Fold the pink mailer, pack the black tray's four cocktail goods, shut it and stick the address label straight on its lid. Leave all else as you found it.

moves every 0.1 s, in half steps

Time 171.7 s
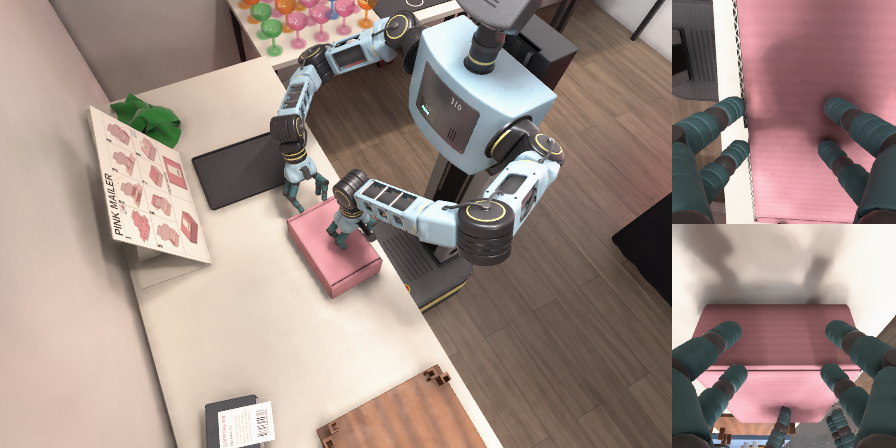C560 R487746410523590464584500555058t519463631i519537631m481537631r481463631e491709504 L516743382504600503417505445054t519535631i519465631m481465631r481535631e569657338

R504508500t500506500i500494500m500495500r500506500 L502496496t500496500i500506500m500505500r500495500
R502484505502498501500t500512500i500488500m500488500r500512500 L507470490t500487498i500519497m500518497r500481497
R499456513503492503500t500512500i500488500 L511440476498502504500t500486498i500520496m500519496r500480496
R493438515502474510500t500512500i500488500m500488500r500512500 L505426441494504513500t500486497i500519495m500519495r500480495
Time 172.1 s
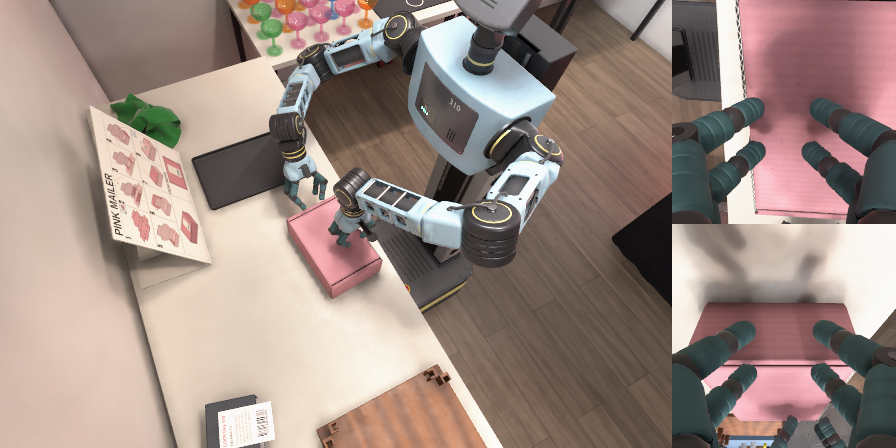C560 R486745411524590465583500555039t519473631i519528631m481529632r481471631e490708504 L516740381504600503416505445030t519525629i519479629m481478629r481522629e571655337

R488434517501452516500t500505500i500494500r500505500 L495432405489506524500t500488498i500516496m500516496r500484496e574468468
R486450511503432521500t500504500i500495500m500494500r500505500 L481450373485508533500t500500503i500497504m500498504r500503504e583480463
R481468507505422522500t500502499i500496499m500496499r500504499 L472466353481510537500t500501503r500507505
R480478504504418524500t500508498i500489497m500488497r500512497 L468476345479512541500t500496499i500506499m500506499r500494499
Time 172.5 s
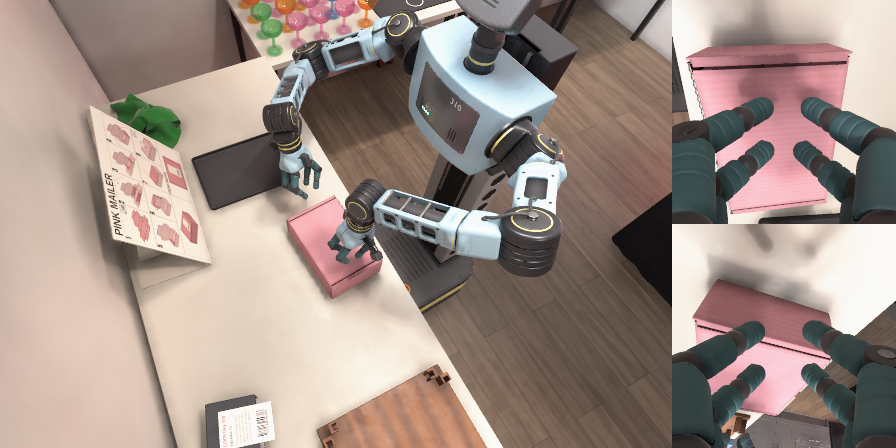C560 R484735413524594475558507581024t519480631i519520631m481521631r481478631e487703501 L513730360486599495415486450019t519519631i519484630m481484630r481516630e584651331

R481484502504418524500t500502499i500496499m500495499r500504499 L467482346479512541500t500500501i500496501m500496501r500504501
R488488503502440519500t500499501i500502501m500501501r500500501 L477488386484508530500i500496501m500496501r500504501
Rm500505501
Ri500504501 L496498476494502508500
